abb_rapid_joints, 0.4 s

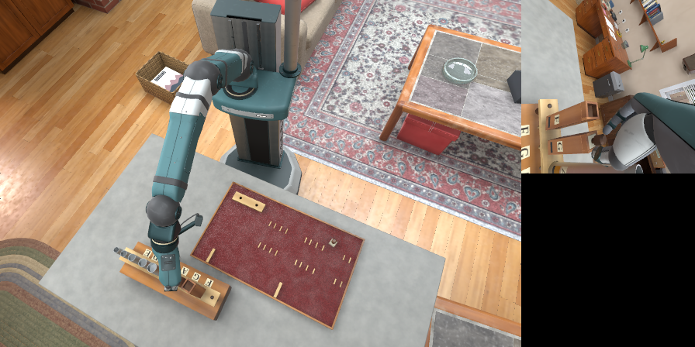R joints -2 46 59 35 -28, 804 20 277, 12 -28 -95, 92 40 0, 13, tips 15 27 124, 15 67 126, 7 44 73. Torso joints 700. Base. Camera 861 331 1154, -42 -15 -89, -24 97 -5
MoveAbsJ [-1.7,45.6,59.2,35.0,-27.7], vmax, fine, tool0;
g_MoveTo 13.1;
Set_thumb [15.0,27.1,124.3];
Set_index [15.4,66.7,125.7];
Set_middle [6.6,43.8,73.3];
Set_torso [700.2];
Set_base [0.0,0.0,0.0];

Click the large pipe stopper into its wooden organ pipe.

MoveAbsJ [-3.7,35.3,72.4,31.8,-28.4], vmax, fine, tool0;
g_MoveTo 14.4;
Set_thumb [15.3,25.9,124.3];
Set_index [15.3,66.7,125.7];
Set_middle [6.5,43.9,74.1];
Set_base [-0.1,0.0,0.0];
